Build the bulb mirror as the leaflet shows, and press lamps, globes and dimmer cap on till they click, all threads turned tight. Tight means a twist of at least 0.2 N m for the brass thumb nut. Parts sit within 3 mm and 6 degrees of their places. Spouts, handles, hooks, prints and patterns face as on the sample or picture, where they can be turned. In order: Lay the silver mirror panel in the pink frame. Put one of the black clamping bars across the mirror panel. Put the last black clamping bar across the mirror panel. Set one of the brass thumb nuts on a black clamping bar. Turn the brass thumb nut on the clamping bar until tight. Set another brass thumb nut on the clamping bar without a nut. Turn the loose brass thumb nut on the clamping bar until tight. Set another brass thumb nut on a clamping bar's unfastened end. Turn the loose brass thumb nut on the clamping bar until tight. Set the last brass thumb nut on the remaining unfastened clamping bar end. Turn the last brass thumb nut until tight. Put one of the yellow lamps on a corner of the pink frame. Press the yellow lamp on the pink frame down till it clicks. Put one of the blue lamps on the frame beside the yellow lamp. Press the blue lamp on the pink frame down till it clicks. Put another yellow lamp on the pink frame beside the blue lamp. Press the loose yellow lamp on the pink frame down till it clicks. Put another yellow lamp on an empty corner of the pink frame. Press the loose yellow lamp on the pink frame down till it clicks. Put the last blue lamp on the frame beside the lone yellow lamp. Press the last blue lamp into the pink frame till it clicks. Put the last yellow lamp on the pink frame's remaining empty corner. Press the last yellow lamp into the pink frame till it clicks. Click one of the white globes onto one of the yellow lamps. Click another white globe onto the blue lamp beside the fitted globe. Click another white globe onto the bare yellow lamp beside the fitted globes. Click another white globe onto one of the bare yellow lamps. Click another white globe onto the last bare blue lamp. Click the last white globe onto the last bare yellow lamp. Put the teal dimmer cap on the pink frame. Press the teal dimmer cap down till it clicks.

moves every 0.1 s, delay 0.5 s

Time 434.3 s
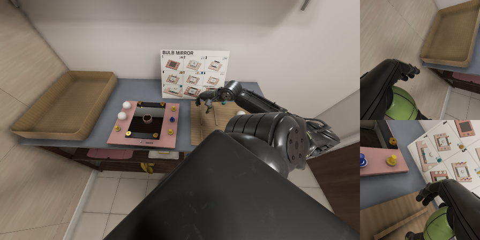C555 R536630363499600500441499581059t515510624i524584625m506584625r490540566l478539559e604585292 L378542261500600500569500428096t515512623i521394624m504394625r487393622l472396602e382531178 E456555

R554504501e495506492
R553505500e500499495
R549505500
R541506500
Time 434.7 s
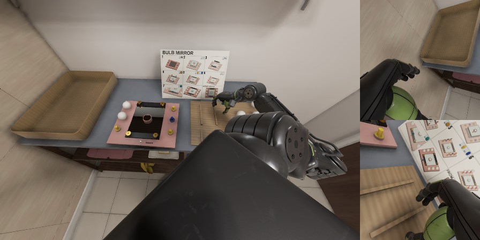C555 R560632364499600500441499581059t515510624i524584625m506584625r490540566l478539559e603591277 L377542261500600500569501428096t515512623i521394624m504394625r487393622l472396602e382531178 E456555

R530506500
R516505500
R506502500500500499500
hold
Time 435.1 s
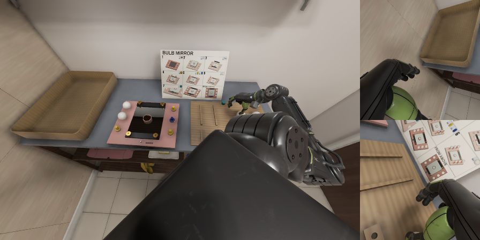C555 R584634364499600500441499581059t515510624i524584625m506584625r490540566l478539559e602593272 L378542261499600500569501428096t515512623i521394624m504394625r487393622l472396602e382531178 E456555

R500499500
hold
hold
hold
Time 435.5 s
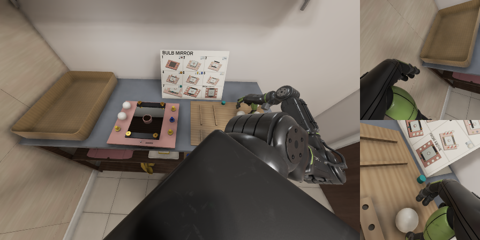C555 R595637364499600500441499580059t515510624i524584625m506584625r490540566l478539559e602592273 L377542261499600500569501428096t515512623i521394624m504394625r487393622l472396602e382531178 E456555

hold
R498499499
R497499499
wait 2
R499504500
R499510500
R499515499500500499500
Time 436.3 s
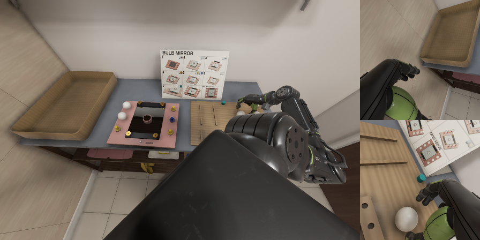C555 R595637364500600500441500580059t515510624i524584625m506584625r490540566l478539559e602592273 L378542261499600500569501428096t515512623i521394624m504394625r487393622l472396602e382531178 E456555

R499517499t500506500i500495500m500495500
R499513499
R499507499i500495500
R500502500t500504500i500495500m500495500
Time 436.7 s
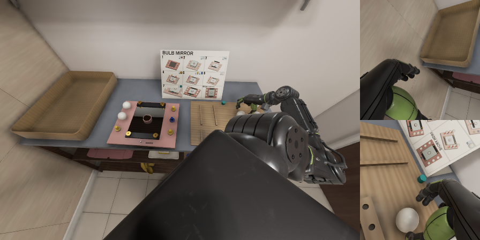C555 R595637364500600500441500580059t515510624i524584625m506584625r490540566l478539559e602593273 L378542261499600500569501428096t515512623i521394624m504394625r487393622l472396602e382531178 E456555

Rt500504500i500495500
Ri500495500m500495500
Rt500499500i500501500m501495500
Ri500501500
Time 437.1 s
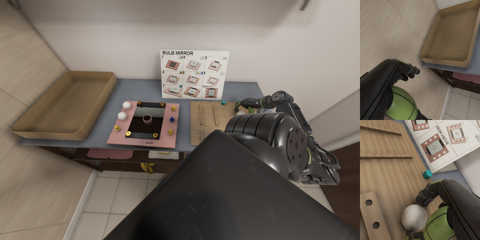C555 R594644364500600500441500580052t515514624i524580625m506580625r490540566l478539559e601595272 L378542261499600500569501428096t515512623i521394624m504394625r487393622l472396602e382531178 E456555

Rt501508499i499497499m500498499
Rt501518497i499492499m499496498r500500497l501501498
Rt502524495i499489498m499492497
Rt501521496r500500497l501501497
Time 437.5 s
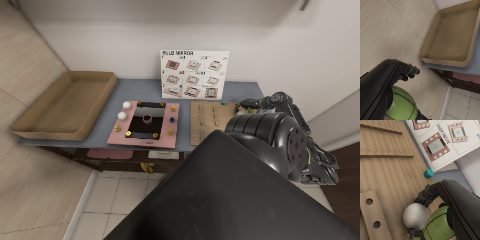C555 R595645364500600500441500580044t515517624i524576625m506576625r490540566l478539559e600595273 L378542261499600500569501428096t515512623i521394624m504394625r487393622l472396602e382531178 E456555

Ri499488498m500489497r500500497
Rl500500498
R499498499t502520496r500500497l500500498
R496495499l500500498
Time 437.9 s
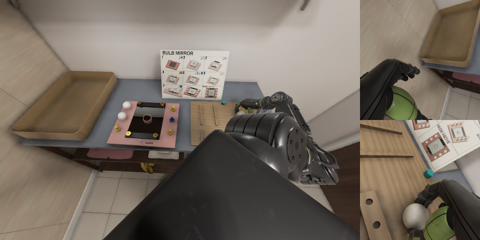C555 R595645364500600500441500580043t515518624i524575625m506575625r490540565l478539559e600595273 L378542261499600500569501428096t515512623i521394624m504394625r487393622l472396602e382531178 E456555

R491491499r500501497l500501498
R481484498
R471478496t502521495r500501498l500501498
R464475495
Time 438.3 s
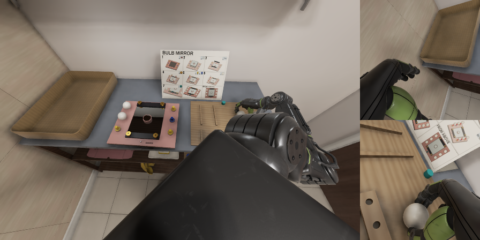C555 R595645364500600500441500580041t515519624i524575625m506574625r490540561l479540555e600595273 L378542261499600500569501428096t515512623i521394624m504394625r487393622l472396602e382531178 E456555

R460475495r500501498l500501498
R456479494
R452483494
R449489494r500501499
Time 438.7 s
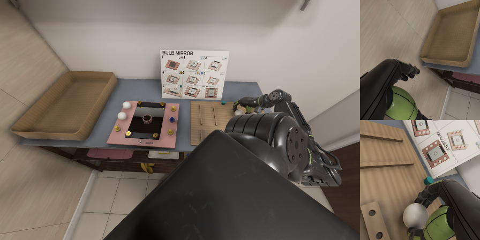C555 R588640363501600500441500580041t515519624i524575625m506574625r490541558l478541553e601595271 L377542261499600500569501428096t515512623i521394624m504394625r487393622l472396602e382531178 E456555

R446493494
R445494493500499501500
R444494493
R444495493
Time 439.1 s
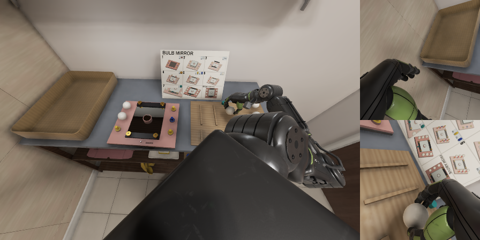C555 R570631361501600500441501581041t515519624i524575625m506574625r490542556l478542551e601594270 L378542261499600500569501428096t515512623i521394624m504394625r487393622l472396602e382531178 E456555

R445495493
R445494493
R445494492
R445495492
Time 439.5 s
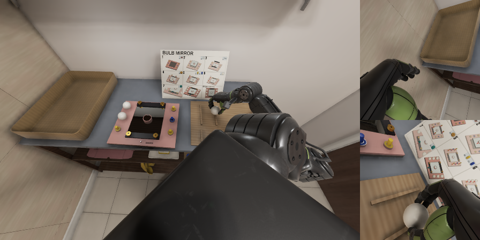C555 R547628358501600500440500580041t515519624i524575625m506574625r490543556l478542551e600596275 L378542261499600500569501428096t515512623i521394624m504394625r487393622l472396602e382531178 E456555

R445496492
R444497492499499501500
R445499492
R445501491
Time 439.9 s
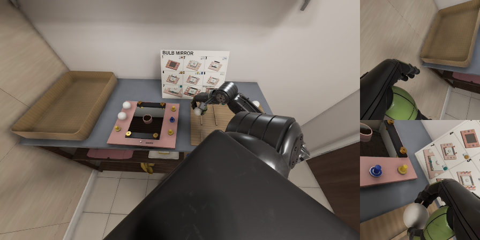C555 R523626355501600500440500580041t515519624i524575625m506574625r490543556l478542551e595601288 L378542261499600500569501428096t515512623i521394624m504394625r487393622l472396602e382531178 E456555

R445502490
R445502490
R446502491500499500500
R446502491
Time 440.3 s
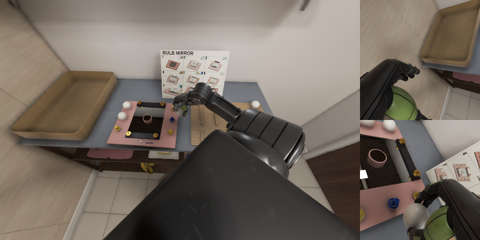C555 R499625352501600500440501580041t515519624i524575625m506574625r490543556l478542551e582605306 L378542261499600500569501428096t515512623i521394624m504394625r487393622l472396602e382531178 E456555

R446502491
R447502492
R446502492501499501500
R447502491
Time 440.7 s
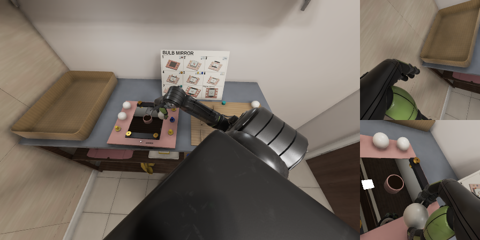C555 R475626348501600499440501580041t515519624i524575625m506574625r490543556l478542551e559612316 L378543261500600500569500428096t515512623i521394624m504394625r487393622l472396602e383531178 E456555

R447502491
R448502492e459485506
R451503492e464477514
R458505494e468481507
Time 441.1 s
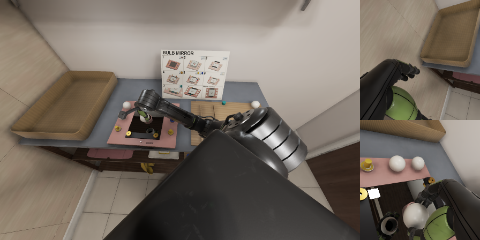C555 R451628345501600499440501580041t515519624i524575625m506574625r490543556l478542551e535615317 L378543261500600500569500428096t515512623i521394624m504394625r487393622l472396602e383531178 E456555

R467506496
R480505497
R491502498
R499501499
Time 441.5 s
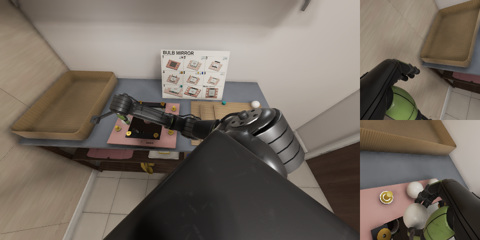C555 R427629342501600500440501580041t515519624i524575625m506574625r490543556l478542551e515611317 L378543261500600500569500428096t515512623i521394624m504394625r487393622l472396602e383531178 E456555

Rm500491498
hold
hold
hold
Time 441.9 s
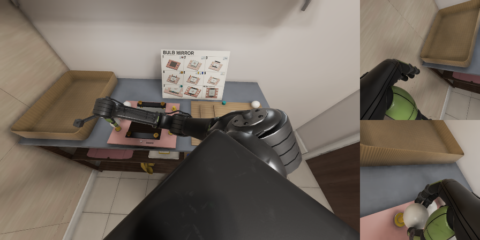C555 R415632340501600500440501580041t515519624i524575625m506574625r490543556l478542551e503605318 L378542261500600500569500428096t515512623i521394624m504394625r487393622l472396602e383531178 E456555

hold
R502499500
R503499501
hold
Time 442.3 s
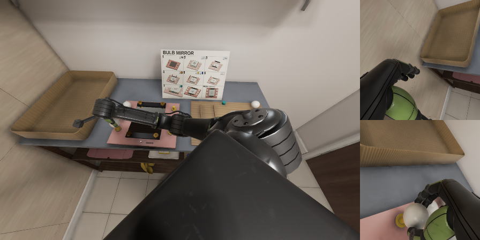C555 R414632340500600500440500580041t515519624i524575625m506574625r490543556l478542551e502605318 L378542261500600500569501428096t515512623i521394624m504394625r487393622l472396602e383531178 E456555

R502499500
hold
hold
R501502498
R500505497
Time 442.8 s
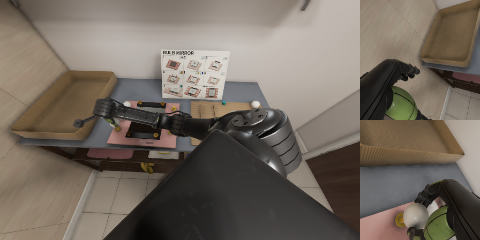C555 R414632340500600500440500580041t515519624i524575625m506574625r490543556l478542551e503605318 L378542261500600500569500428096t515512623i521394624m504394625r487393622l472396602e383531178 E456555

R499509496
R499512496
R500514497
R500512499
R501510500
R502507500
